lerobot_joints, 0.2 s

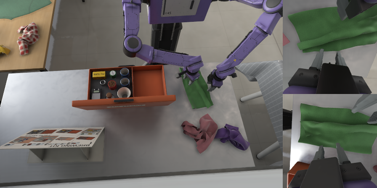R joints 76 11 83 90 -74 -92 -11, 423 62 56, -3 6 -100, 87 48 0, 41. L joints 119 28 29 105 -52 -45 -39, 473 187 55, -1 -7 -100, -98 18 -1, 42. Torso joints 837. Base. Camera 958 -258 1111, -40 2 -92, 7 100 -1
{"right_j1.pos": 75.9, "right_j2.pos": 10.7, "right_j3.pos": 82.6, "right_j4.pos": 89.7, "right_j5.pos": -74.2, "right_j6.pos": -92.0, "right_j7.pos": -10.9, "right_grip.pos": 44, "left_j1.pos": 118.7, "left_j2.pos": 27.9, "left_j3.pos": 28.8, "left_j4.pos": 104.6, "left_j5.pos": -52.2, "left_j6.pos": -45.1, "left_j7.pos": -39.1, "left_grip.pos": 44, "t1.pos": 837.2, "forward.pos": 0.0, "left.pos": 0.0, "turn_left.pos": 0.0}

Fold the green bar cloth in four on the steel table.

{"right_j1.pos": 75.8, "right_j2.pos": 10.2, "right_j3.pos": 82.3, "right_j4.pos": 85.4, "right_j5.pos": -75.0, "right_j6.pos": -89.3, "right_j7.pos": -4.4, "right_grip.pos": 44, "left_j1.pos": 120.8, "left_j2.pos": 24.5, "left_j3.pos": 25.2, "left_j4.pos": 108.3, "left_j5.pos": -53.9, "left_j6.pos": -38.2, "left_j7.pos": -26.9, "left_grip.pos": 44, "t1.pos": 836.7, "forward.pos": 0.0, "left.pos": 0.0, "turn_left.pos": 0.0}
